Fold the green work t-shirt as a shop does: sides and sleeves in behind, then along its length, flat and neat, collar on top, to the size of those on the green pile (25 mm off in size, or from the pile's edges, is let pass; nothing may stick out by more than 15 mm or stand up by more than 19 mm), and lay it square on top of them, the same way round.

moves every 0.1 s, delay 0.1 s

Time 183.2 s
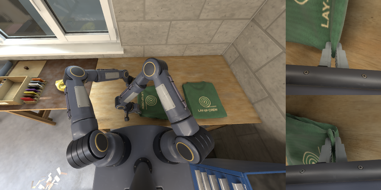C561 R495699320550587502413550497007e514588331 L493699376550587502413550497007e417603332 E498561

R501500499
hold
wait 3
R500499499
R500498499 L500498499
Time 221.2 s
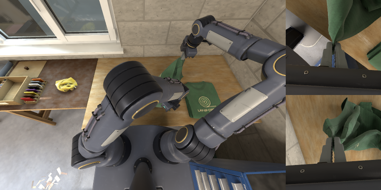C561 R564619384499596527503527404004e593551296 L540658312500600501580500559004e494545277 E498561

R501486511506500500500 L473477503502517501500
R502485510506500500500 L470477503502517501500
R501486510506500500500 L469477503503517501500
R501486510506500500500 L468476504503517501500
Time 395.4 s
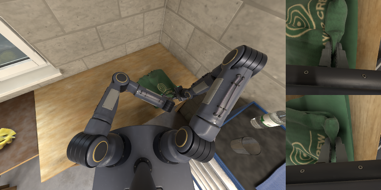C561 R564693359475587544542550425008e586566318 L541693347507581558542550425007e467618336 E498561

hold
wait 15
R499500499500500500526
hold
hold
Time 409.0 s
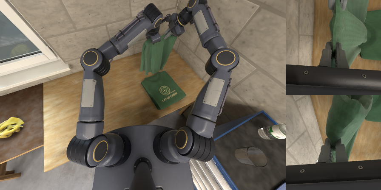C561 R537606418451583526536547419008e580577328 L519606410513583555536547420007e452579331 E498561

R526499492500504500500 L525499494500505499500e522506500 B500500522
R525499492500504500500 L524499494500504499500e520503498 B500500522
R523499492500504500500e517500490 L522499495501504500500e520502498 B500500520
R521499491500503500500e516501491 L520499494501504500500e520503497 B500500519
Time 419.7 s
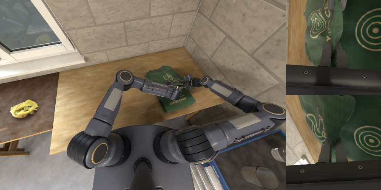C561 R572678377445569547526568431008e629606283 L554679370509569572526568431007e474612334 E498561

R509505474496500499500 L509505475497500499500
R509505475496499499500 L509505475496500499500
R509505475496499498500 L509505474495500498500e507507497
R509504475496500498500 L509504475496500498500e509508496
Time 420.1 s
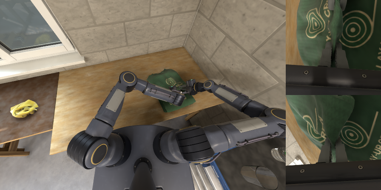C561 R576681367446572543527563428008e631603276 L558681361510572568527564428007e479613333 E498561

R509504475496500498500 L509504475496500498500e509506496
R508504475496500498500 L508505475496500498500e509504496
R507505477496500498500 L507506477496500498500e508507496
R506505479496500498500 L507505479496500498500e508505496
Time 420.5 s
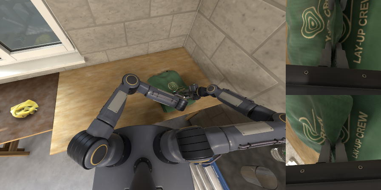C561 R580684355449577538529558424008e631600269 L562684349512576563529558424007e482616331 E498561

R506506480496500499500 L506506480496500499500e508499496
R505505482496500499500 L505506482496500499500e509493496
R504506484496500499500 L504505484496500498500e507495497
R503506486497500499500 L503505487496500498500
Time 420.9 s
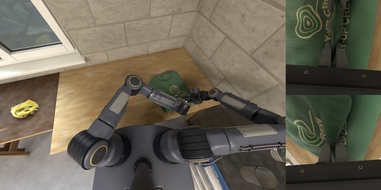C561 R583687347450580534530553420008e631597265 L565688341514580559530553421007e486616329 E498561

R503505489498500499500 L502505489
R502503491498500499500 L502504490498500499500
R500501494
L499500498
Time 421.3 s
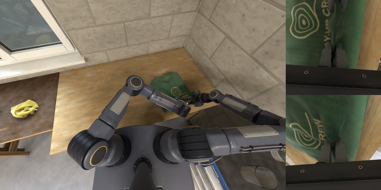C561 R584689343451581531530550419008e631597263 L566690337515581556531550419007e487617329 E498561

L499500499
hold
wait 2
R498494504 L497494503
R496488508501500500500 L496488508501500501500
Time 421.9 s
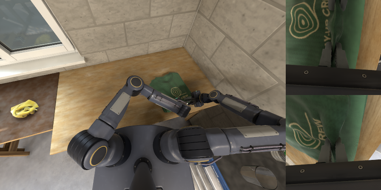C561 R584689343451581531531550419008e631597263 L566690337515581556531550419007e487617329 E498561

R494484511 L494484512
R494483512502500500500 L494482513502500500500
R493481515 L493481514502500500500e490491505
R492479517502500501500e499495506 L493479515502500501500e490491504
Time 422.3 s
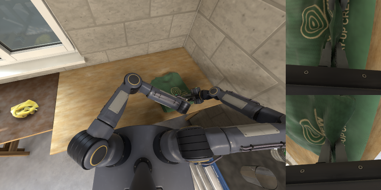C561 R582683348451581533530551420008e631594265 L564684342515581557531552420007e485613330 E498561

R492477519502500501500e498497509 L492477519e490488505
R491476519502500501500 L491476520502500501500e490487504
R491475521502500501500 L491474522e488485504
R490474523502500501500 L490474522502500500500e487486504
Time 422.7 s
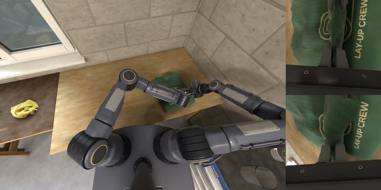C561 R579674356450579535530554421008e629591270 L561674350513579560530554421007e480608332 E498561

R489473524502500500500 L489473524502500500500e486487504
R489472525502500500500 L489472525502500501500e487488503
R489471526502500501500 L489471526
R489471527 L489471526501500500500
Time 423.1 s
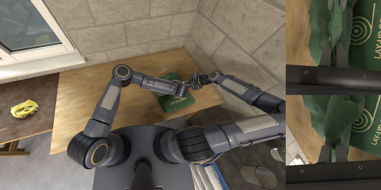C561 R575663367449578537529556422008e627587276 L557663361513578562529556423007e473601334 E498561

R488470528 L488470528
R488471528 L488471528
R488471528 L488470528e489491501
R488471527 L488470527e490493501
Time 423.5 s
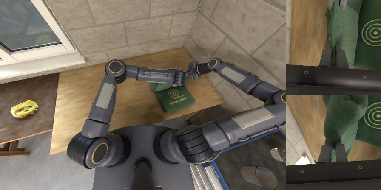C561 R571650380449577538529557423008e623583285 L553651373513577562529557423007e467595334 E498561

R488470527 L488470527
R488470526 L488471526
R488471525500502499500 L487471526500502500500
R487472524499503499500 L487471526499503499500
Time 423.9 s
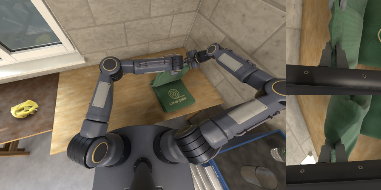C561 R566638392449577538529557423008e617580295 L548638385513577562529557423007e463591334 E498561

R488472523499504499500 L487472524499503499500e493496500
R489472520499504499500 L488472522499504499500e495497500
R490472517499504499500 L489472519499504499500e497496499
R491473513499504500500 L490473516499504499500
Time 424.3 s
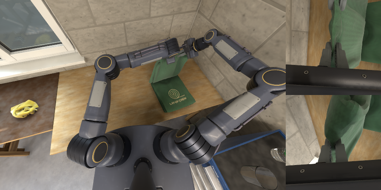C561 R562627401451579538526555421008e610576304 L543628395516578560526555421007e460588334 E498561

R492474510499505500500 L491474513499504500500
R492474508499505500500 L492474511500504500500
R493477506500504499500 L493477508500505500500
R494479505500504499500 L493478507500505500500
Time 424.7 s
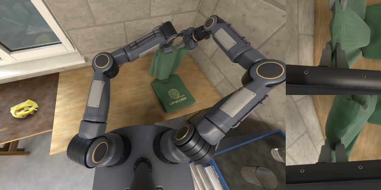C561 R558614408454579540520553418008e603571308 L539615403520579557521554418007e459584333 E498561

R494481503500504500500 L494481506499504500500
R495483502500504500500 L495484504499503500500
R497490501 L497490501500502500500
R499496499 L498496499
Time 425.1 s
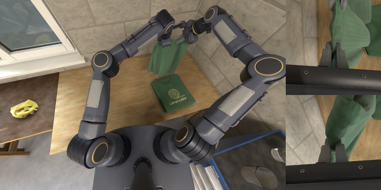C561 R556606410457580543516553417008e599568309 L537607406524580555516553417007e460581332 E498561

hold
hold
hold
hold
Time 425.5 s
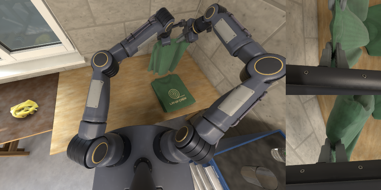C561 R556606410458580543515553416008e599567309 L537606407524580555515553417007e460581332 E498561

hold
hold
hold
B499505504
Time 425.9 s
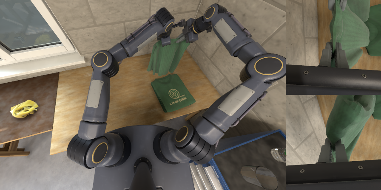C561 R556606410458580543515553416008e599567309 L537606407524580555515553417007e460581332 E498561

B497516515
B494531528
B492543538
B490551546
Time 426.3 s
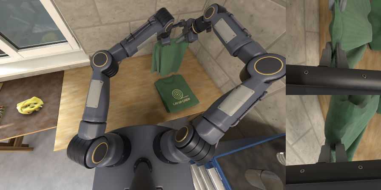C561 R555606410457580543515553416008e597567309 L536606406524580555515553417007e458581331 E498561

B489553548
B489552547
B491543539
R501499499 B493530528
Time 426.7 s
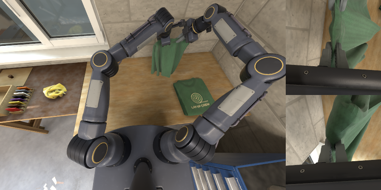C561 R556606410458580543515553416008e600567308 L537606406525580555515553417007e460581331 E498561

B496516515
hold
hold
hold
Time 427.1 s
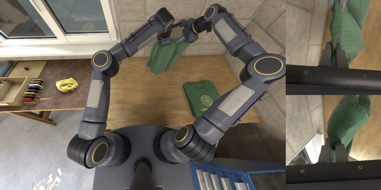C561 R556606410458580543515553416008e600567309 L538606407525580555515553417007e461581332 E498561

hold
hold
hold
hold
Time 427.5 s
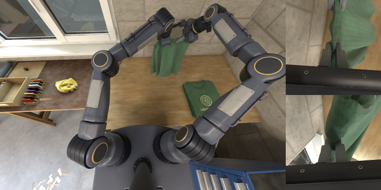C561 R556606410458580543515553416008e599567309 L537606407524580555515553417007e460581332 E498561

hold
hold
hold
hold
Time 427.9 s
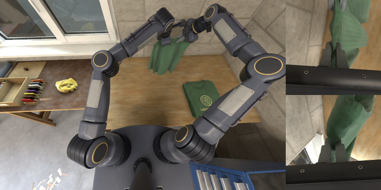C561 R556606410458580543515553416008e599567309 L537606407524580555515553417007e460581332 E498561

hold
hold
hold
hold
